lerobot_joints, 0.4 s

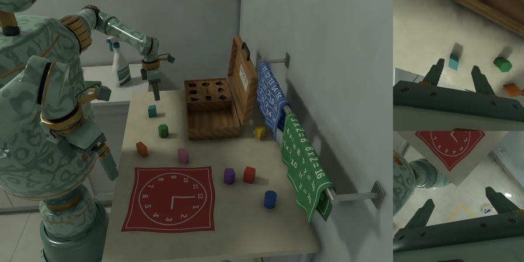R joints 120 68 -90 134 150 -110 33, 319 -236 350, 6 17 -98, 94 -34 0, 110. L joints 111 111 -127 134 96 -92 78, 234 442 113, 4 2 -100, 40 -92 0, 59. Torso joints 399. Base. Camera 642 -684 805, -17 78 -60, 98 19 -4
{"right_j1.pos": 120.1, "right_j2.pos": 68.2, "right_j3.pos": -89.9, "right_j4.pos": 133.6, "right_j5.pos": 149.9, "right_j6.pos": -110.0, "right_j7.pos": 33.4, "right_grip.pos": 100, "left_j1.pos": 110.7, "left_j2.pos": 111.4, "left_j3.pos": -127.2, "left_j4.pos": 134.4, "left_j5.pos": 95.8, "left_j6.pos": -92.5, "left_j7.pos": 78.3, "left_grip.pos": 54, "t1.pos": 399.4, "forward.pos": 0.0, "left.pos": 0.0, "turn_left.pos": 0.0}

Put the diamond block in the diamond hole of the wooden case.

{"right_j1.pos": 119.8, "right_j2.pos": 68.3, "right_j3.pos": -89.9, "right_j4.pos": 133.7, "right_j5.pos": 149.6, "right_j6.pos": -109.9, "right_j7.pos": 33.3, "right_grip.pos": 100, "left_j1.pos": 101.5, "left_j2.pos": 110.9, "left_j3.pos": -130.2, "left_j4.pos": 134.0, "left_j5.pos": 83.4, "left_j6.pos": -79.2, "left_j7.pos": 78.5, "left_grip.pos": 54, "t1.pos": 400.8, "forward.pos": 0.0, "left.pos": 0.0, "turn_left.pos": 0.0}
